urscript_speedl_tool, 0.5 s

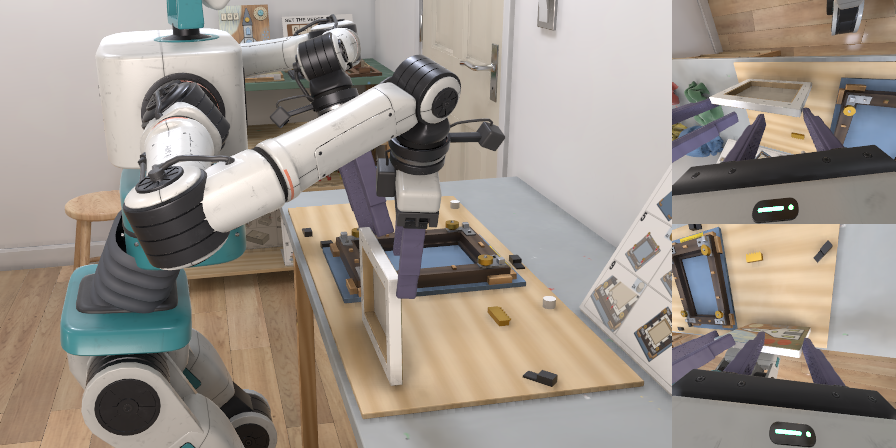R 78 401 962, -6 94 33, -2 33 -94, 71. L 47 399 1108, 28 91 -30, -24 37 90, 70. Base. Camera 1350, -1 33 94, 100 3 0

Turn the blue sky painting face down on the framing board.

speedl(in_tool([-0.034, 0.000, 0.012, 0.00, 0.00, 0.00]), a=5) # right
rq_move(115) # right
speedl(in_tool([0.033, 0.013, -0.002, 0.00, 0.00, 0.00]), a=5) # left
rq_move(116) # left
set_base([0.000, 0.000, 0.000])
